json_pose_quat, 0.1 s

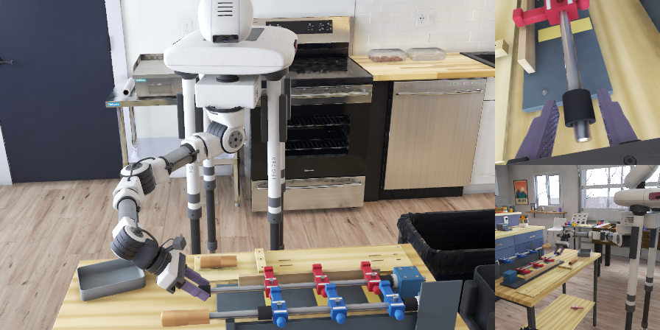R 838 41 882, -15 75 -64, 98 20 0, 42. Base. Camera 1898 308 1670, -91 -13 -39, -13 99 -2
{"arm": {"position": [0.838, 0.041, 0.882], "rotation": [0.328, -0.573, -0.702, -0.267], "gripper": 0.042}, "base": [0.000, 0.000, 0.000]}

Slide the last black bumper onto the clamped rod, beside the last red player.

{"arm": {"position": [0.840, 0.031, 0.880], "rotation": [0.329, -0.572, -0.702, -0.268]}}
